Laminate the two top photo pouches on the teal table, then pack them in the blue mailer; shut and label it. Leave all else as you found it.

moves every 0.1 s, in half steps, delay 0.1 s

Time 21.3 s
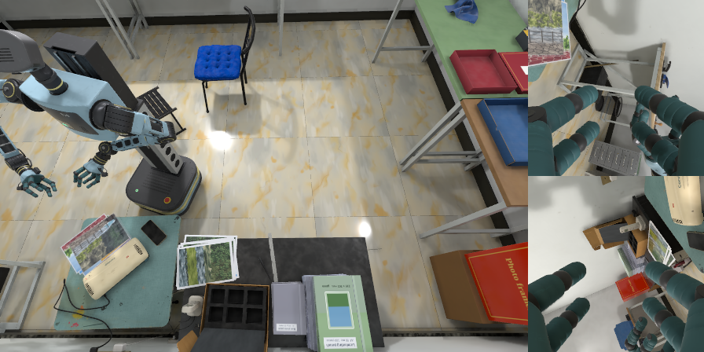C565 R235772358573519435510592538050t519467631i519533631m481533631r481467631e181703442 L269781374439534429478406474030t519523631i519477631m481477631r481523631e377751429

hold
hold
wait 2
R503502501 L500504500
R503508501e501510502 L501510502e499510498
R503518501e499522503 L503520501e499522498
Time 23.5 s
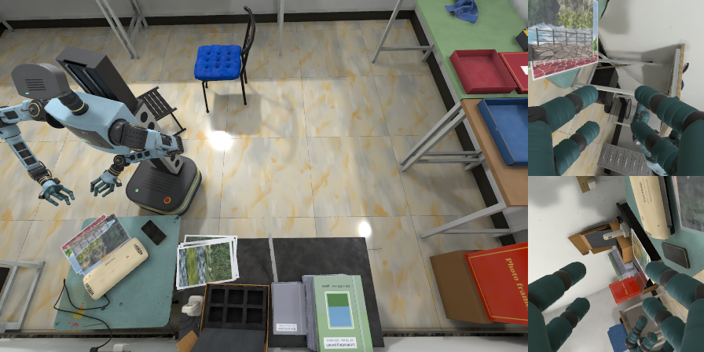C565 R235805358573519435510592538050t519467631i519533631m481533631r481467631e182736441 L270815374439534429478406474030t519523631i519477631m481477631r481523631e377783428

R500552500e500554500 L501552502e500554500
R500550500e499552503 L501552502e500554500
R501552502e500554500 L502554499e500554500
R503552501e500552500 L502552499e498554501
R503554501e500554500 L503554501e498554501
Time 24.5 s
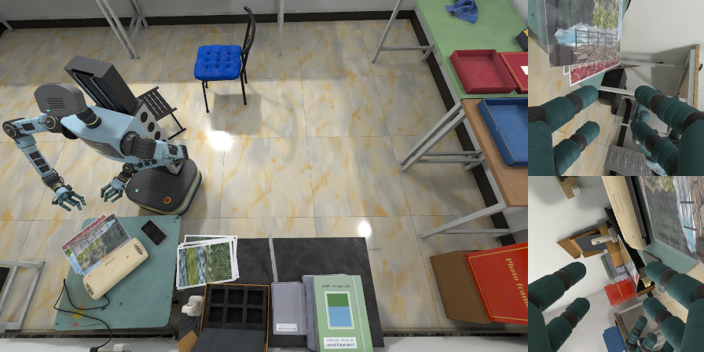C565 R235828358573519435510592538050t519467631i519533631m481533631r481467631e182758441 L270837374439534429478406474030t519523631i519477631m481477631r481523631e377805428

R502552499e500554500 L503554501e500554500
R502554499e500554500 L503554501e500554500
R500554500e500554500 L501556502e500554500
R501552502e499552503 L500552500e498554501
R501544502e499550506 L500546500e499554503
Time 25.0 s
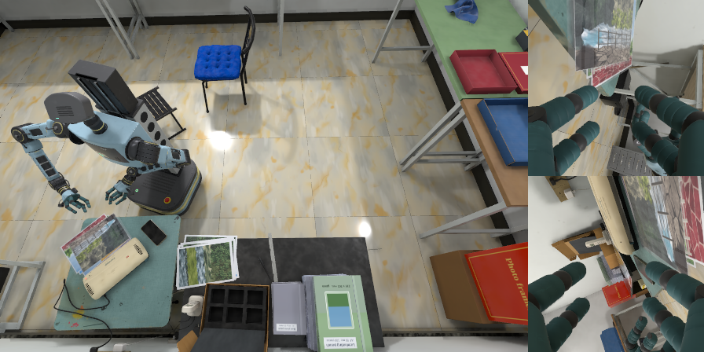C565 R235839358573519435510592538050t519467631i519533631m481533631r481467631e182769441 L270848374439534429478406474030t519523631i519477631m481477631r481523631e377817428

R501536502e500542507 L500534500e501548504
R502524499e499530506 L501524502e499534503
R500514500
hold
hold
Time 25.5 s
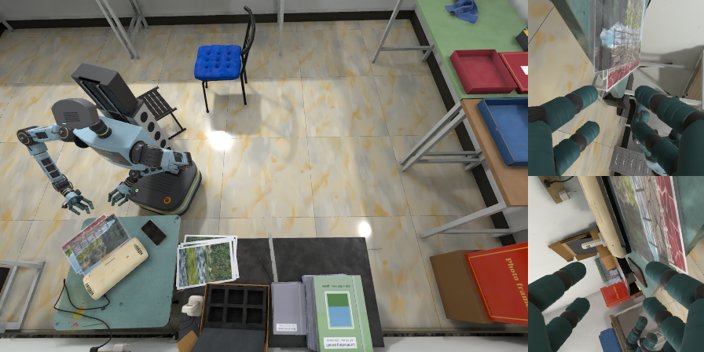C565 R235844358573519435510592538050t519467631i519533631m481533631r481467631e181775442 L270853374439534429478406474030t519523631i519477631m481477631r481523631e378823428

L502502499
hold
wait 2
L499508498
L498518494
L495534489
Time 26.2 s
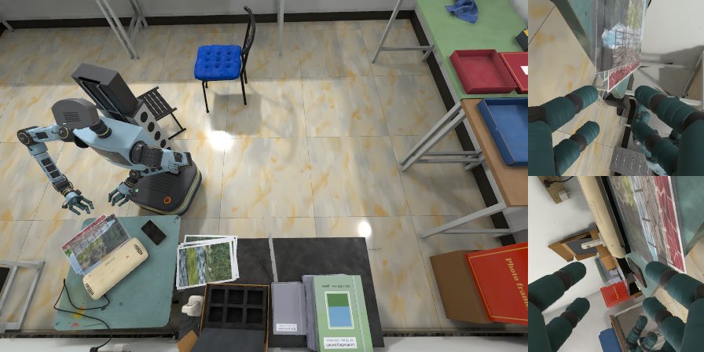C565 R235844358573519435510592538050t519467631i519533631m481533631r481467631e181775442 L270854373439534429478406474030t519523631i519477631m481477631r481523631e377823428

L494546484
L491550479
L487546477
L482532473
L480520473
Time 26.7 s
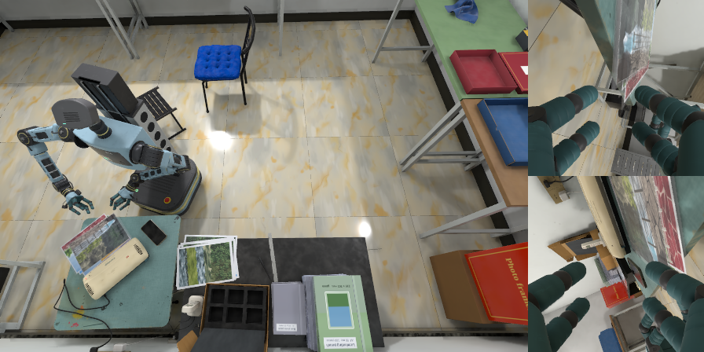C565 R235844358573519435510592538050t519467631i519533631m481533631r481467631e181775442 L267863369439534429478406474030t519523631i519477631m481477631r481523631e373826423

L477510472
L478506474
L483502478
L487500484
hold
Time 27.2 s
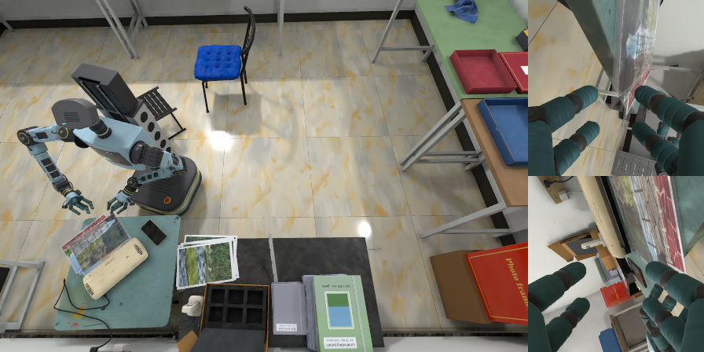C565 R235844358573519435510592538050t519467631i519533631m481533631r481467631e181775442 L263865364439534429478406474030t519523631i519477631m481477631r481523631e369828421

L498500497
hold
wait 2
Lt500494499i500504500m500504500r500496500
hold
Lt500494500
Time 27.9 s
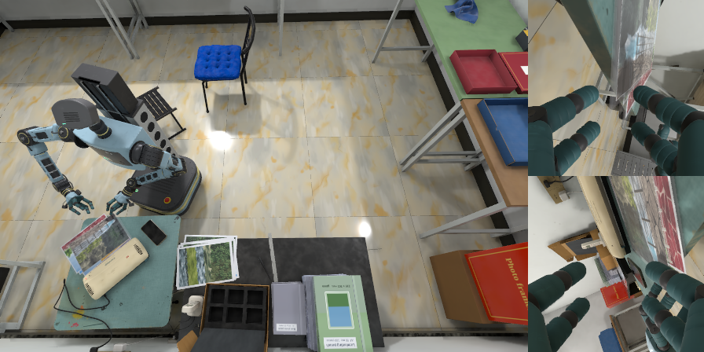C565 R235844358573519435510592538050t519467631i519533631m481533631r481467631e181775442 L262865363439534429478406474024t519519631i519479631m481479631r481521631e368828420

Lt500496500i500504500m500504500r500496500
Lt500496500i500504500m500504500r500496500
Lt500495500i500504500m500504500r500496500
Lt500496500i500504500m500504500r500496500
Lt500495500i500504500m500504500r500496500
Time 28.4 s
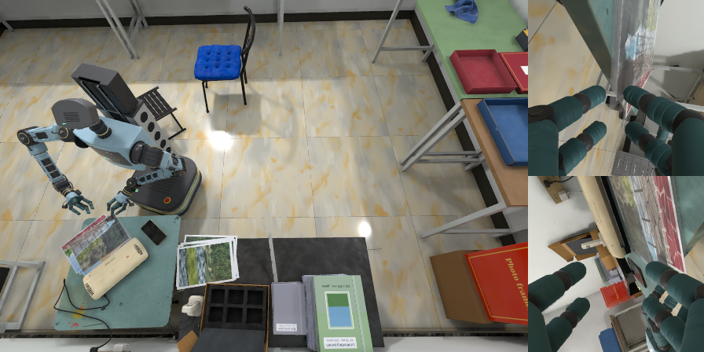C565 R235844358573519435510592538050t519467631i519533631m481533631r481467631e181775442 L262865363439534429478406474010t519512631i519485631m481485631r481515631e368828420

Lt500495500i500504500m500504500r500496500
Lt500495500i500504500m500504500r500496500
Lt500495500i500504500m500504500r500496500
Lt500495500i500504500m500504500r500496500
Lt500495500i500504500m500504500r500496500
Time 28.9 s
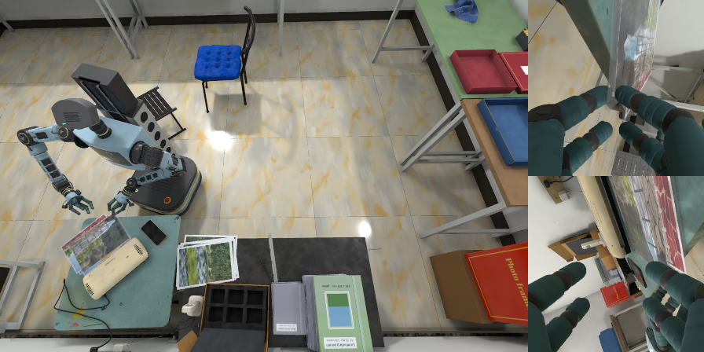C565 R235844358573519435510592538050t519467631i519533631m481533631r481467631e181775442 L262865363439534429478406474001t519506632i519489631m481490631r481510631e368828420

Lt500494500i500505500m500504501r500496501
Lt500498499i500506499m500504500r500496500
Li500502499m500505500r500495500
Lm500506499r500494499
hold
Lt500492497i500511496m500509496r500491496
Lt500484492i500525488m500522487r500478487
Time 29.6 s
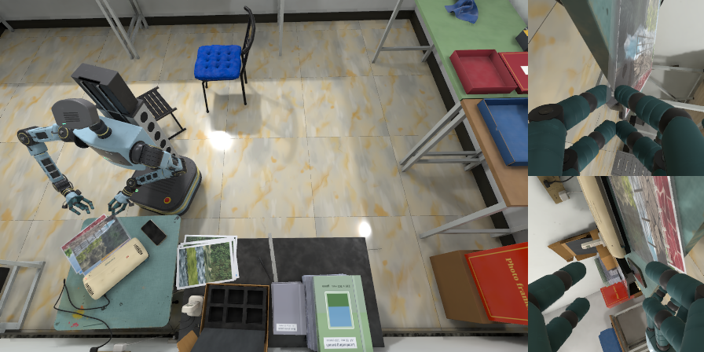C565 R235844358573519435510592538050t519467631i519533631m481533631r481467631e181775442 L262865363439534429478406474001t519506632i519489632m481494632r481506632e368828420

Lt500476485i500536477m500533476r500467476
Lt500473483i500537474m500535473r500465473
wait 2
R508506497 L500494500t500474483
R514514493502500499500 L500484500503500498500
R524526489503500498500 L501468497504500495500
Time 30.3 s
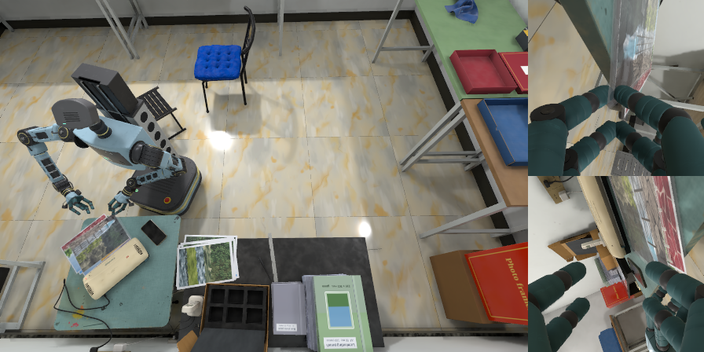C565 R235844358573519435510592538050t519467631i519533631m481533631r481467631e182776441 L262864363439534429478406474000t519505632i519490632m481495631r481505631e368828421

R532536486 L501452497507500493500
R530536487503500498500 L500438493507500493500
R524528489 L499432491507500496500
R516516494 L498428489505500497500
L498430489503500498500
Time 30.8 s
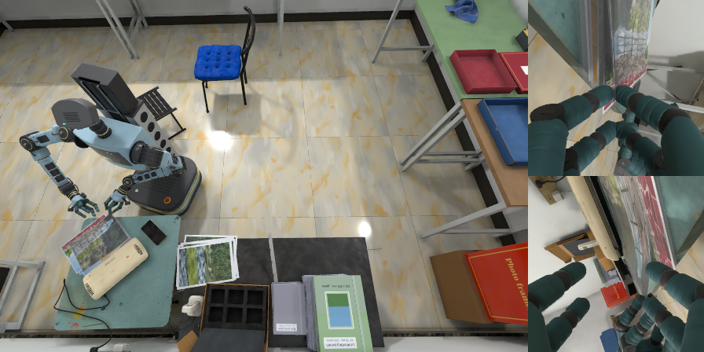C565 R240851355574519435512591540050t519467631i519533631m481533631r481467631e183781436 L262854362440540431474408470000t519505632i519490632m481495631r481505631e368827423

R504502499 L497440492503500498500
L498454494
hold
L501486497
Le496498508
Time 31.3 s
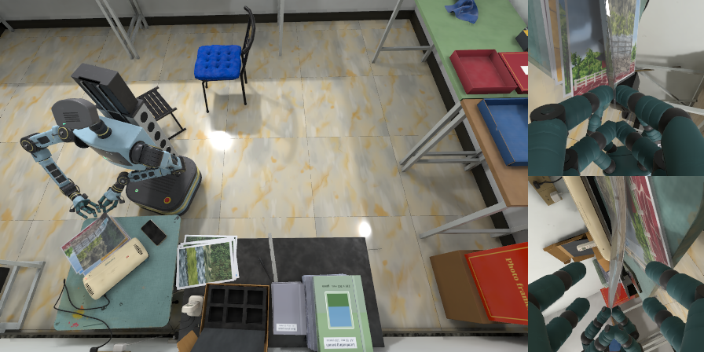C565 R241852355574519435512591540050t519467631i519533631m481533631r481467631e183782436 L262844361441543432472409468000t519505632i519490632m481495631r481505631e367827422

hold
hold
hold
R504498495t500505500i500495500m500495500r500505500
R511498491502500499500
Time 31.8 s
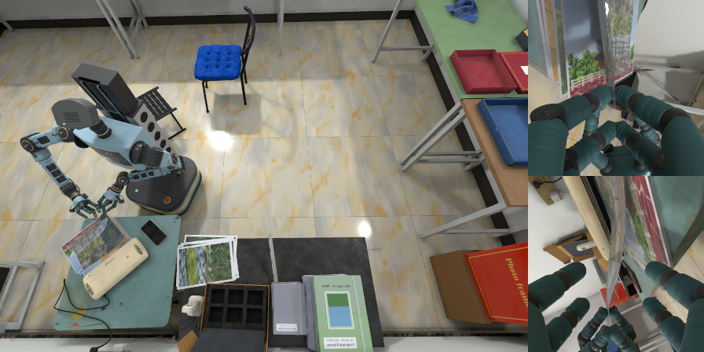C565 R241852355574519435512591540049t519467631i519533631m481533631r481467631e183782435 L262844361441542431472409468000t519505632i519490632m481495631r481505631e366827423

R520500480t500505500i500495500m500495500r500505500
R531502470504500499500t500502500i500497500m500497500r500503500
R536502464t500510497i500485496m500485496r500515496
R539500462504500499500t500504499i500494499m500494499r500506499
R539500462t500510498i500485496m500485496r500515496
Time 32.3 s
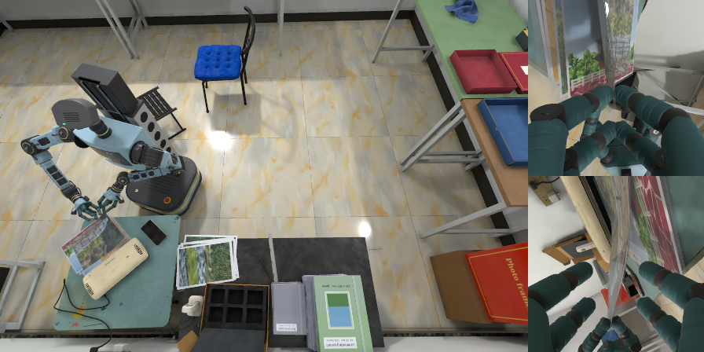C565 R246852350574520436512590542028t519477629i519522630m481522630r481478630e184784431 L262844361441542431472409468000t519505632i519490632m481495631r481505631e366827423

R538500463503498501500t500496502i500506502m500506502r500494502
R531500470
R523500477503500501500
hold
hold
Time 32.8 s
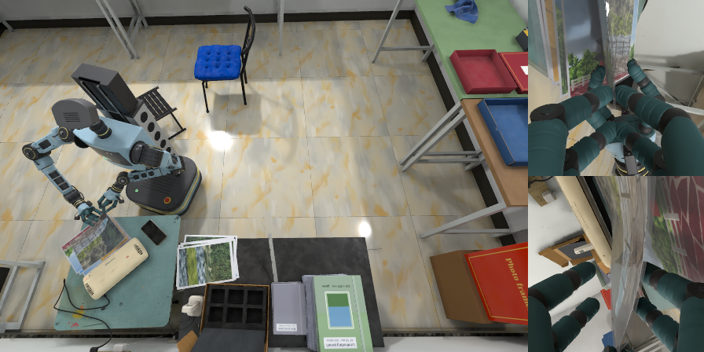C565 R252852343575521437512589544034t519475631i519525631m481525631r481475631e186787425 L262844361441542431472409468000t519505632i519490632m481495631r481505631e366827423

R504500499500500500500
hold
hold
hold
R496498498497500502500t500505500i500495500m500495500r500505500 L501502502497500502500
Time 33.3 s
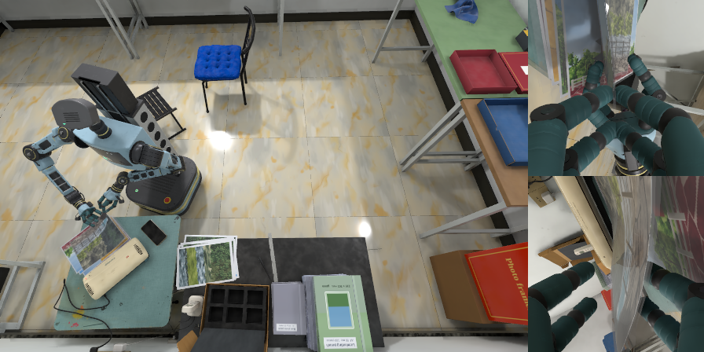C565 R253852343575521437512589544035t519474631i519526631m481526631r481474631e186787425 L262844361441542431472409468000t519505632i519490632m481495631r481505631e366827423

R491498494494500506500 L501504502495500503500
R484498487488500511500t500505500i500495500m500495500r500505500 L502510503491500508500
R477498479484500515500t500501500i500499500m500499500r500501500 L503512505486500512500
R471500474481500518500t500507498i500489497m500489497r500511497 L504516507484500515500
R468498471479502519500t500502500i500497500m500497500r500503500e501496487 L504518509482500517500
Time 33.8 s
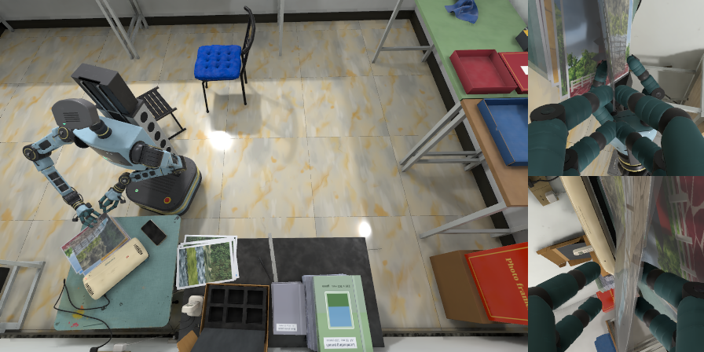C565 R249852340573521435505593536023t519481631i519520631m481519631r481481631e186787425 L262845361439534429478406474000t519505632i519490631m481495631r481505631e368827424

R467498472477502520500t500507498i500489497m500489497r500511497 L504518509479500516500
R471498474479502519500t500499501i500500501m500501501r500499501 L503518508481500515500
R476498478482500517500i500503501m500503501r500497501 L502514506484500513500
R483500485489500512500 L502508506489502509500
R490498492493500507500i500503501 L501504504
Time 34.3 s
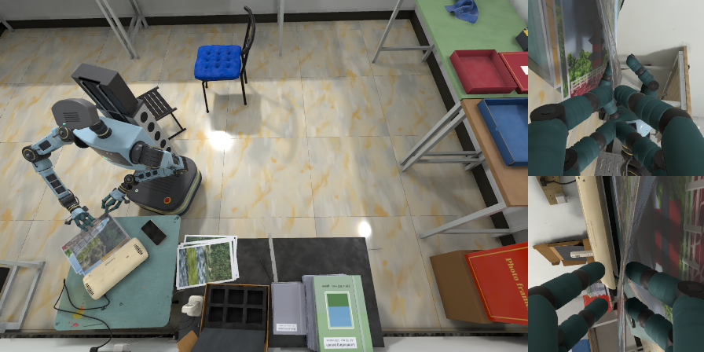C565 R243852335570521432494597523018t519482631i519517631m481517631r481483631e186787423 L262848362436519425487402486000t519505632i519490631m481495631r481505631e371827422

hold
R499498498 L501500502499500503500
hold
hold
hold
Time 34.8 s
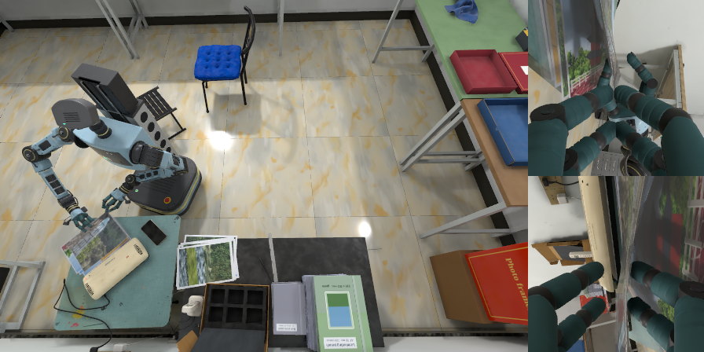C565 R243852334570521432493597522020t519482631i519518631m481518631r481482631e186787423 L262849363436517426489402487000t519505632i519490631m481495631r481505631e371827421

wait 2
Rt500505500i500494500m500495500r500505500
hold
Rt500505500i500494500m500495500
Rt500505500i500494500m500495500r500505500
Rt500505500i500494500m500495500r500505500
Rt500505500i500494500m500495500r500505500
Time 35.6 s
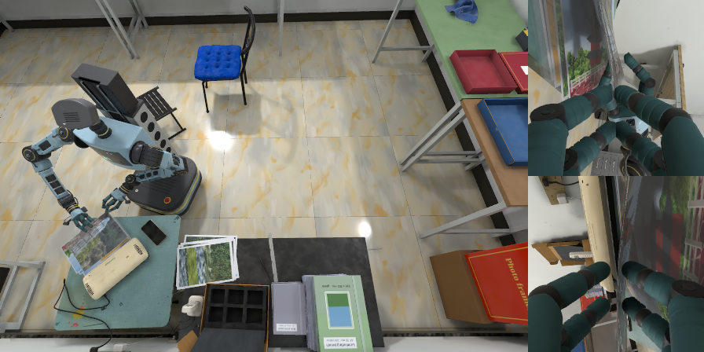C565 R243852334570521432493597522006t519489631i519511632m481512631r481488631e186787423 L262849363436517426489402487000t519505632i519490631m481495631r481505631e371827421

Rt500505500i500494499m500495500r500505500
Rt500505500i500494499m500495500r500505500
Rt500506499i500493499m500495500r500505500
Rt500507499i500494499m500494500r500506500
Rt500503499i500496498m500495499r500507499
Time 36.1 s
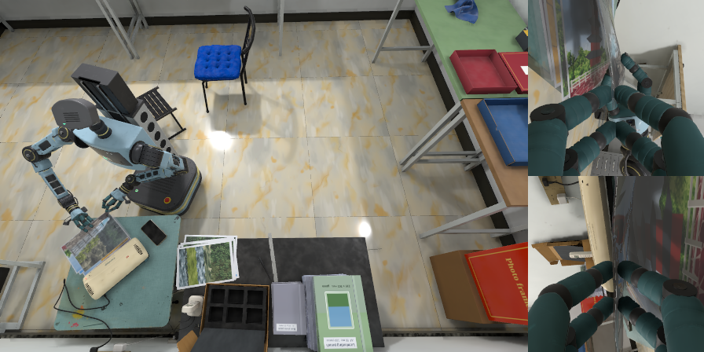C565 R243852334570521432493597522000t519493633i519509634m481508633r481492633e186787423 L262849363436517425489402487000t519505632i519490631m481495631r481505631e371827421

Rt500513494i500481491m500483492r500516492
Rt500522487i500467480m500469481r500530481
Rt500528481i500458469m500461470r500538470
hold
Rr500538471
hold
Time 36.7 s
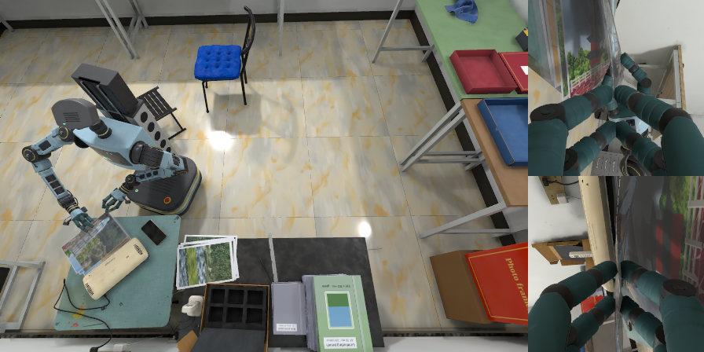C565 R243852334570521432493597522000t519494632i519509633m481508633r481493632e186787423 L262849363436517426489402487000t519505632i519490631m481495631r481505631e371827421

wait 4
Lt500475484i500535476m500533475r500467475
Lt500486491i500523486m500521486r500479486
Lt500504498i500502497m500498497r500502497
Lt500514500i500490500m500485500r500515500
Lt500516500i500487500m500485500r500515500
Li500488501m500488501r500512501
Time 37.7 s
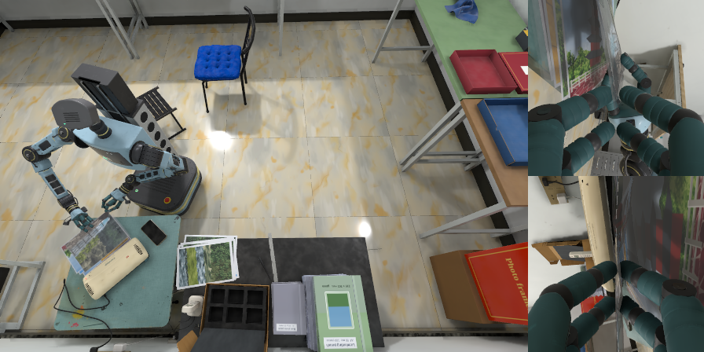C565 R243852334570521432493597522000t519494632i519509633m481508633r481493632e186787423 L262849363436517426489402487016t519517631i519485631m481485631r481515631e371827421

Lt500504500i500494501
Li500499500
Lt500499500
L503500501
L506500506
L514500517
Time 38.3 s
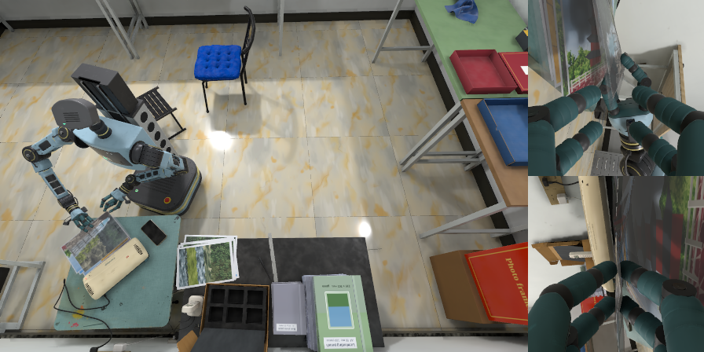C565 R243852334570521432493597522000t519494632i519509633m481508633r481493632e186787423 L262849363436517425489402487025t519521631i519480631m481480631r481520631e371827421

L523498528
L533498536
R501496502 L539494537502498499500
R499490503497500499500 L544488526502494496500
R498476504493500500500 L547484512506492494500
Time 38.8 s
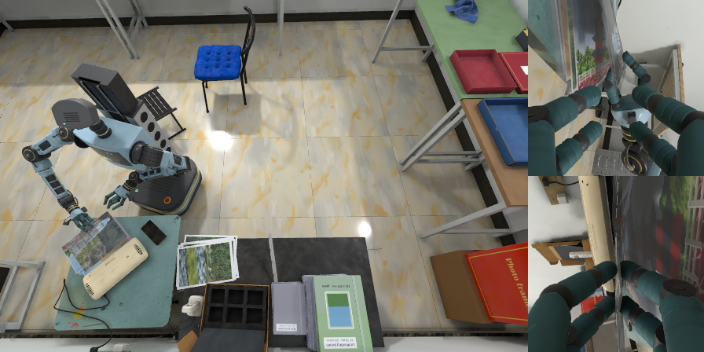C565 R243852334570521432493597522000t519494632i519509633m481508633r481493632e186787423 L268848369436518425488402486025t519521631i519480631m481480631r481520631e378825424

R494456506486502497500 L547478495509490492500e524478539
R490438507482502495500 L546474486512490492500e519476540
R487424509478502496500 L544472480512488492500
R485420510476504497500 L542472477510488493500
R485430510479512497500 L533474473509488492500
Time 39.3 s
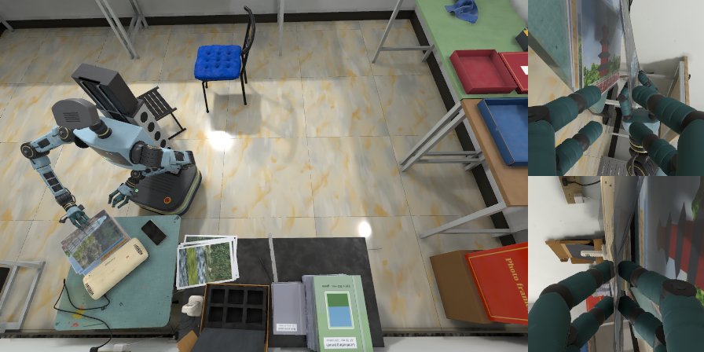C565 R241841335569512429495599512000t519494632i519509633m481508633r481493632e184783429 L277844367442527423484404478025t519521631i519480631m481480631r481520631e382820431

R487446509483520499500 L522476471508490494500
R487464506488532501500 L509478470507490496500
R487480506492540503500 L503480469505490497500
R487488506495544503500 L500480467503492498500
R487492506498546504500 L498482468503492498500
